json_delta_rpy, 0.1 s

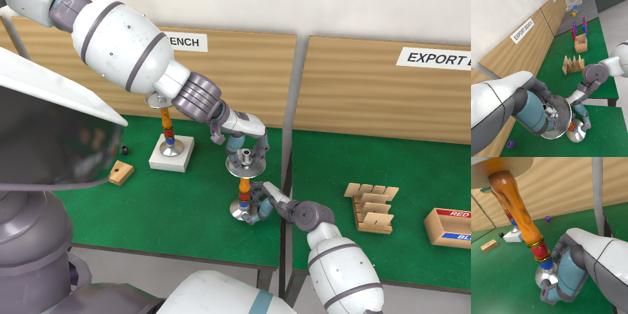R 604 -26 21, -28 72 -64, 93 36 1, 38, tips 22 18 143, 22 98 144, 9 54 93. L 600 -24 253, 0 0 -100, -78 63 0, 33, tips 21 -31 154, 33 -85 154, 9 -85 155. Base. Camera 56 -215 865, 64 26 -73, 39 -92 1

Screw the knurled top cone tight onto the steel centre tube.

{"right": {"grip": 0.31}, "left": {"position": {"x": 0.1, "y": -0.3, "z": -0.3}, "rotation": {"roll": -0.1, "pitch": 0.1, "yaw": 9.5}}}
